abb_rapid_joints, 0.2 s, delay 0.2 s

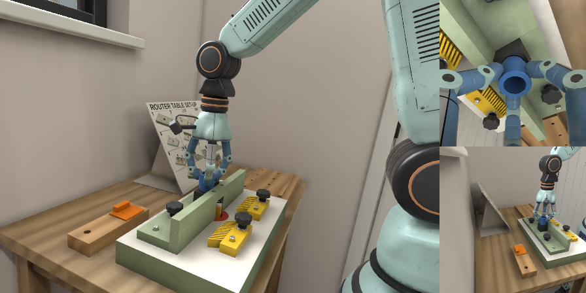R joints 8 1 121 2 47 56, 355 -51 106, 0 0 -100, 41 -91 0, 28, tips 0 -20 145, 20 12 146, -20 12 146. Torso joints 171. Base. Camera 167 481 312, 29 -93 -23, -94 -32 10
MoveAbsJ [8.3,1.4,120.7,2.5,46.8,55.9], vmax, fine, tool0;
g_MoveTo 28.5;
Set_thumb [0.0,-20.0,145.3];
Set_index [19.9,12.0,145.8];
Set_middle [-20.2,12.1,145.6];
Set_torso [171.3];
Set_base [0.0,0.0,0.0];

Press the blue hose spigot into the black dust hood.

MoveAbsJ [8.3,2.1,121.1,2.5,45.7,55.9], vmax, fine, tool0;
g_MoveTo 13.6;
Set_thumb [0.0,3.1,133.2];
Set_index [-12.8,-5.3,122.9];
Set_middle [12.6,-5.3,123.6];
